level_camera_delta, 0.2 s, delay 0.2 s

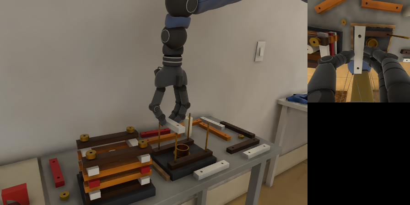R 56 271 669, -2 100 0, 86 1 51, 20, tips 0 -22 176, 15 20 178, -15 21 178. Base. Camera 456, 1 31 95, 100 -2 0

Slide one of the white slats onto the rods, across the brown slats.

R499540500501500497485t500520492i500482493m500483494 B500500500
